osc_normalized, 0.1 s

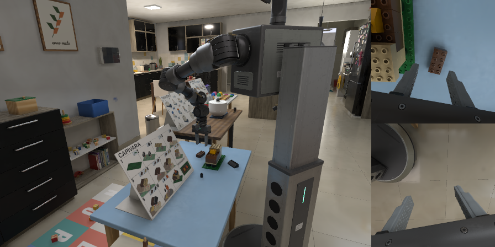R 241 -380 142, 0 0 -100, 78 -63 0, 74. L 415 166 91, 0 0 -100, 86 51 0, 51. Base. Camera -670 797 619, 86 -41 -30, -44 -90 -3

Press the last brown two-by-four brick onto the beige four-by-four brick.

[0.000, 0.000, 0.000, 0.000, 0.000, 0.000, -0.35, 0.017, 0.002, -0.046, 0.000, -0.007, -0.009, 0.07, 0.000, 0.000, 0.000]
